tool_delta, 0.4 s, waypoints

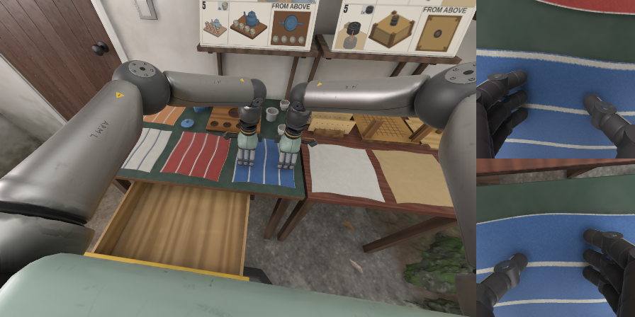R 196 578 457, 0 100 0, -12 0 -99, 59, tips 0 -40 145, 23 37 147, 0 37 147, -23 37 147. L 38 577 474, 0 100 1, 12 -1 99, 59, tips 0 39 145, 23 -38 147, 0 -38 147, -23 -38 147. Base. Camera 1376, 0 78 62, 100 0 0

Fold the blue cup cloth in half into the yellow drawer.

R500501503500500500492t500503500i500496500m500496500r500496500 L500500504500500500496t500498500i500501500m500502500r500502500 B500500500
